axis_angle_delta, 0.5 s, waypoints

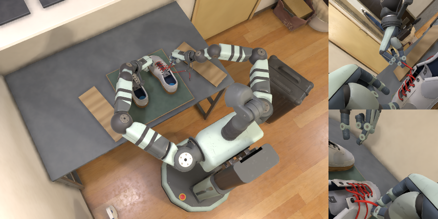R 571 -63 884, 12 34 -93, 91 34 24, 0, tips 12 34 104, 14 41 105, 5 37 55, -8 35 50. L 582 68 932, 5 -29 -95, -27 92 -30, 9, tips 13 -24 105, 13 -54 105, 5 -36 62, -8 -34 55. Base. Camera -35 455 2260, 26 -23 -94, -52 -85 6

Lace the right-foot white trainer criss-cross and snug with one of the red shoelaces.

right position: -0.6 1.0 -0.7; rotation: -0.13 -0.92 0.37 2.0; thumb: 0.1 0.6 -0.2; index: 0.1 -0.6 -0.2; middle: 0.0 0.0 0.0; ring: 0.0 0.0 0.0
left position: 0.0 0.0 0.0; gripper: 0.9; thumb: 0.0 0.0 0.0; index: 0.0 0.0 -0.1; middle: 0.0 0.0 0.0; ring: 0.0 0.0 0.0
base: 0.0 0.0 0.0
